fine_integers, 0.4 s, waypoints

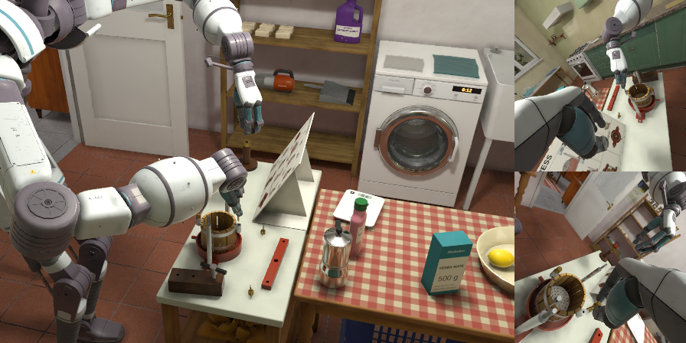R 620 -83 165, 24 13 -96, -21 97 8, 1, tips 22 42 153, 24 72 155, 9 56 79. L 603 182 285, 0 0 -100, -57 82 0, 19, tips 21 -39 153, 30 -78 155, 5 -78 155. Base. Camera 816 -1286 1061, -10 84 -54, 99 13 2
62042,-8348,16488,-2870,28722,1605,115,2168,4241,15268,2424,7239,15494,902,5553,7888,60257,18218,28503,9429,-29941,28,1882,2148,-3853,15319,2963,-7775,15488,539,-7775,15456,0,0,0

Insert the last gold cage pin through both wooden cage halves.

62251,-8512,15795,-2920,28877,1260,51,2256,4625,15165,2507,6814,15382,902,5553,8087,60266,18218,28466,9428,-29936,25,1878,2143,-3808,15319,2960,-7780,15486,536,-7779,15457,-1,-2,1
